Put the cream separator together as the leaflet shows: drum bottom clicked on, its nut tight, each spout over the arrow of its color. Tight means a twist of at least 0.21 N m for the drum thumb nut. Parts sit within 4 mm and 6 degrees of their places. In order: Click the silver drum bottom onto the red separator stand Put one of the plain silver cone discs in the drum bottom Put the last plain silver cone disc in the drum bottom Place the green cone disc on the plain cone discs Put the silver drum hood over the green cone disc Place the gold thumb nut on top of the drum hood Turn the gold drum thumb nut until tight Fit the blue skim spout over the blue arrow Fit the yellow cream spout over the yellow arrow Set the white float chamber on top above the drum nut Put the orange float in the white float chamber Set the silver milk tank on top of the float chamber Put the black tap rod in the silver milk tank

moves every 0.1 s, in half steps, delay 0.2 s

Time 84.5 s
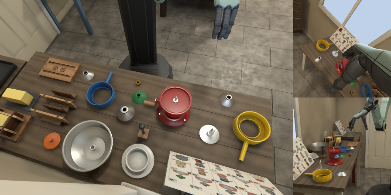C563 R566618394500600500497500400115t519487648i527625649m505626650r484626645e512621460

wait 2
Ri501500500m501500500r500488501
Ri502500500m502500500r500451492
Ri503500500m502500500r502431465
Rm502500500r503444438
Rr504476447
hold
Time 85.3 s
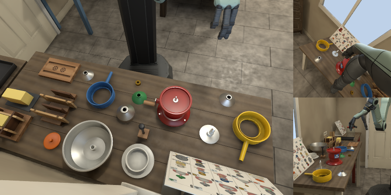C563 R566618394500600500497500400115t519487648i530625649m507626650r484560621e512621460

hold
R500500498i500499500
R498498484t500504501i500494501m500496500
R497496463500498500500t500507501i500491501m500493500
R497500435500494500500t500509501i500490500m500490500
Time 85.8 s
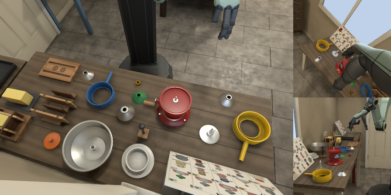C563 R566618393500600500497500400115t519487647i530624649m508625650r487549580e512621460

R497506411498492500500t500510500i500490500m500490500
R497510398498490500500t500510500i500490500m500490500
R497512394498488498500t500510500i500490500m500490500
R496512392498486498500t500510500i500490500m500489500
R496512392496486499500t500511500i500490500m500489500
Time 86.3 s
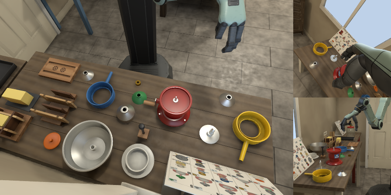C563 R565619371499600500504500400086t520503649i530606650m508610650r487549580e513617451

R496512392496486497500t500511500i500489500m500489500
R495512394496486497500t500510500i500495500m500494500
R496512392494486497500t500503500i500496500m500495500
R498512393494486497500t500502500m500496500
R497512394496488497500t500499500i500499500m500499500
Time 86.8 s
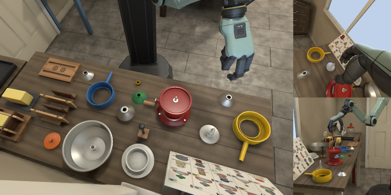C563 R564623342500600500518500402056t520519649i530592650m508595650r487549580e512608435

R497514398496490497500t500508499i500495499m500496499r500500498
R495520408496492497500t500502500i501500500m500499500r500500499
R498528421496494497500t500505500i500498500m500497500
R499532441496494499500t500499500i500502500m500501500
R499534465
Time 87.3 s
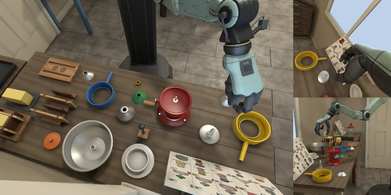C563 R563628314500600499528499404048t520523649i531589650m508590650r487549579e511593418

R500528484i500502500m500501500
R501514496496500497500
hold
hold
hold
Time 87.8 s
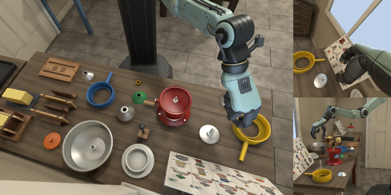C563 R563635307501600498530497405050t520522648i531591650m508591650r487549579e511587413

R500502500
R500510500e500510500
R500522500e500522500
R500534500e500534500
R500542500e500540500
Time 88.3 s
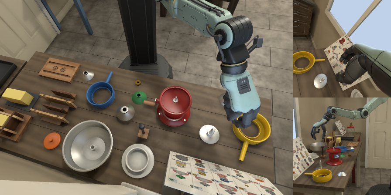C563 R563636307501600497530497405050t520522648i531591650m508591650r487549579e511588413

R500552500e500542500
R500546500e500540500
R500538500e500540500
R500536500e500540500
R500540500e500540500
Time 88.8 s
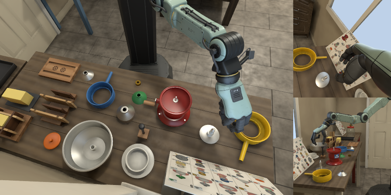C563 R563649307501600497530497405050t520522648i531591650m508591650r487549579e511599413

R500540500e500540500
R500538500e500540500
R500538500e500540500
R500540500e500540500
R498540500e500540500
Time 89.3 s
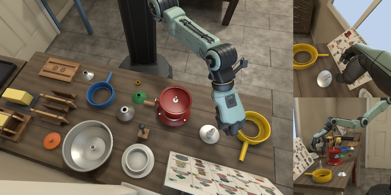C563 R563660307501600497530497405050t520522648i531591650m508591650r487549579e511610413

R498538500e500540500
R500538500e500540500
R500538500e500540500
R500538500e500540500
R500542500e500540500
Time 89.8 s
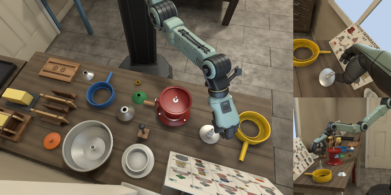C563 R563671307501600497530497405050t520522648i531591650m508591650r487549579e511621413

R500538500e500540500
R500528500e500540500
R500516500e500528500
hold
hold
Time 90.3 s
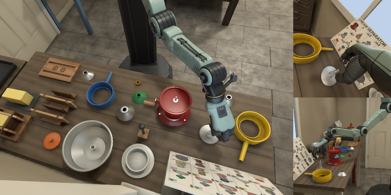C563 R563680307501600497530497405050t520522648i531591650m508591650r487549579e511632413

hold
hold
R498518502
R495538503
R496560501500500502500
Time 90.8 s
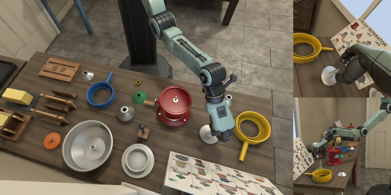C563 R563681307501600497530497405050t520522648i531591650m508591650r487549579e511633413

R498572500
R500570502500500500500
R502556502
R500544500
R500532500
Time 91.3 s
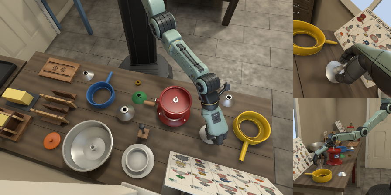C563 R562698308500600498530498405050t520522648i531591650m508591650r487549579e510634414

R500518500
hold
hold
hold
Rt500501500i500499500m500499500
Rt500505500i500495500m500495500
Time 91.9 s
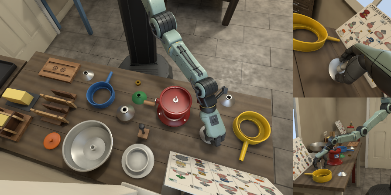C563 R562703308500600497530497405050t520522648i531591650m508591650r487549579e511633413

hold
Rt500504500i500495500m500495500
Rt500503500i500495500m500496500
Rt500503500i500495500m500496500
Rt500503500i500495500m500496500
Rt499503500i500495500m500496500
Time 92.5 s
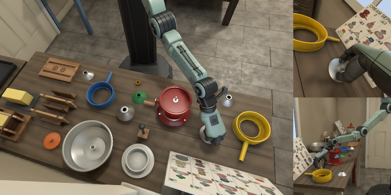C563 R562703308500600497530497405038t520527648i531584650m508584650r487549579e511633413

Rt499504500i500495500m500496500
Rt500504500i500495500m500496500
Rt500504500i500495500m500496500
Rt500504500i500498500m500496500
Rt500501500i500501500m500495500
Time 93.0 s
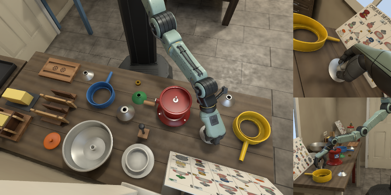C563 R562703308500600497530497405025t519533648i531576650m508578650r487549579e511633413

Rt501507498i499495498m500497498r500500499
Rt501515496i499491497m500494497r500500496
Rt501515496
Rt501515496i499491498m500493498r500500496
Rr500500497
Rr500500497
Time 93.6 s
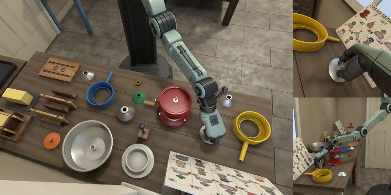C563 R562704308500600497530497405019t520536648i531573650m508575649r487549575e511633413

Rr500501497
Rr500501497
R500498500
R500484500r499501497
R500466500
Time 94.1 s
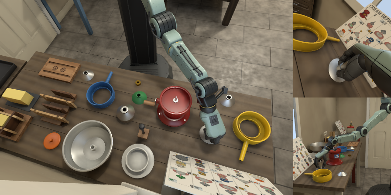C563 R562703308501600497530497405019t520536648i531573650m508575650r487550570e511633413

R498440502t502517495m499492496r500501498
R493420505t502516495r500501499
R486408510t502518495i498491497
R480404515t502520494i498490496m500491496
R468408524t502521493i498489496
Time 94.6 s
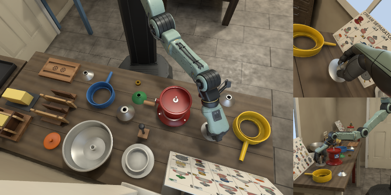C563 R561689308501600497530497405018t519536648i531573650m507574649r486551567e510636415

R459414530
R450424539
R443434546
R434448551
R429460554
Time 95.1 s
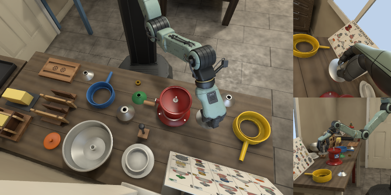C563 R551666317501600496530496405018t519537648i531572650m508575649r486551567e505643418

R427470558
R423478559
R427488558
R434496553
R452506537
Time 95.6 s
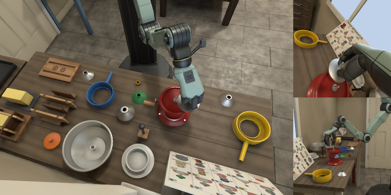C563 R531657332501600496530496405018t519537648i531572650m508575649r486551567e496653425

R470512522
R486510510
hold
hold
hold
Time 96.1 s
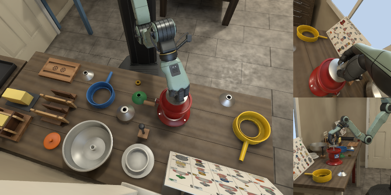C563 R522659340501600497530497405018t519537648i531572650m508575649r486551567e490659431

R498506502
R498514502498500498500
R498518502
R500518502
R500516500
R500514500
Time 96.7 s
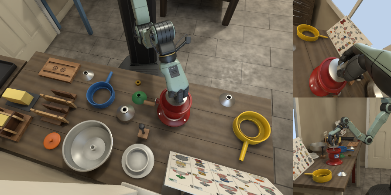C563 R522662340501600497530496405018t519537648i531572650m508575649r486551567e489661433

R500514502
R500516502498500500500
R500516500
R500516500
R500514500
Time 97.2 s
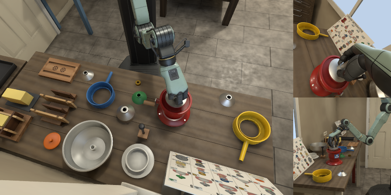C563 R522666340502600496530496405018t519537648i531572650m508575649r486551567e488663436

R500514500
hold
hold
hold
hold
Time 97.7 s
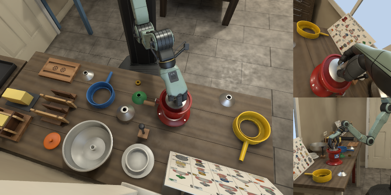C563 R522670340502600496530495405017t520537648i531572650m508575649r486551567e488664437

R498500500
R500496500
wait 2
R498498500t502515496i498492498m500492497
Rt501505499i499497499m500497499
Rt500499500i500500499m500501500
Ri500501500
Rm500501500
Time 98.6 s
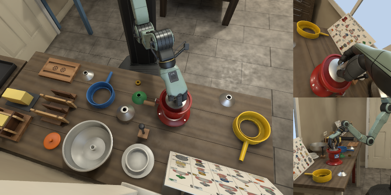C563 R522670340502600496530495405020t520535648i532573650m508576650r486551567e488664437

Rt500500499i500501500m500501500
Rt500497500i500502500m500503500
Rt500493500i500509499m500507499r500499503
Rt500489501i499514500m500509500r500499506
Rm500508500r500499506
Rt500496500i499505500r500499507
Rt500499500r500499506
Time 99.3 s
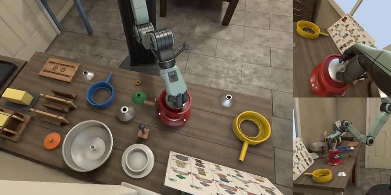C563 R522670340502600496530495405041t520526648i531586650m508585649r486550572e488664437

Rr500499505
hold
hold
hold
R500496500
R500482500
